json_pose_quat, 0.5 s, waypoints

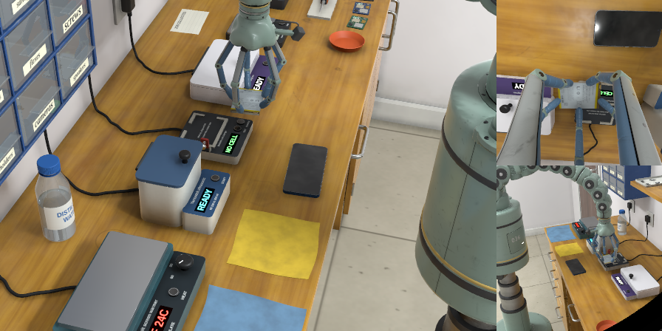R 571 171 86, 0 0 -100, 6 100 -1, 64, tips 0 -30 190, 31 -10 190, 28 38 191, -22 30 191, -45 -15 191. Camera -585 888 996, 66 -41 -63, -51 -86 3
{"arm": {"position": [0.571, 0.171, 0.086], "rotation": [0.001, -0.032, -0.999, 0.003], "gripper": 0.064, "thumb": [0.000, -0.030, 0.190], "index": [0.031, -0.010, 0.190], "middle": [0.028, 0.038, 0.191], "ring": [-0.022, 0.030, 0.191], "little": [-0.045, -0.015, 0.191]}}

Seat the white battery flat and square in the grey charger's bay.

{"arm": {"position": [0.584, 0.263, 0.068], "rotation": [-0.001, -0.069, -0.998, 0.000], "gripper": 0.049, "thumb": [0.000, -0.018, 0.186], "index": [0.010, -0.003, 0.184], "middle": [0.014, 0.019, 0.186], "ring": [-0.008, 0.011, 0.184], "little": [-0.023, -0.008, 0.186]}}
